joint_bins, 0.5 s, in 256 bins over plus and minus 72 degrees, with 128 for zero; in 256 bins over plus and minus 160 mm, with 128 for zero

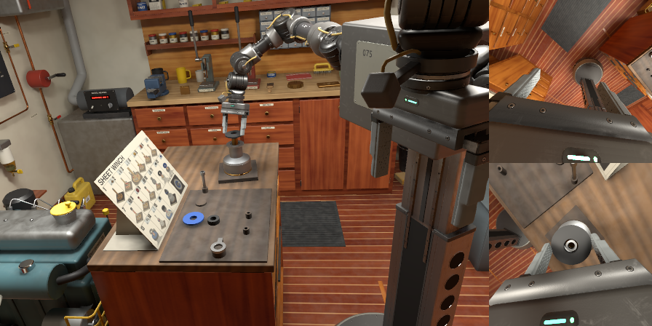R joints 49 102 -83 91 -42 22 -134, 294 -679 202, 27 21 -94, 63 -78 0, 75. L joints -23 142 28 100 -73 45 131, 466 429 543, 0 0 -100, 0 -100 0, 110. Torso joints 935. Base. Camera 772 694 771, -31 -84 -44, -92 39 -9

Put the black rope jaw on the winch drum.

126 125 123 125 135 128 128 143 128 128 128 128 128 128 128 255 128 128 128 128
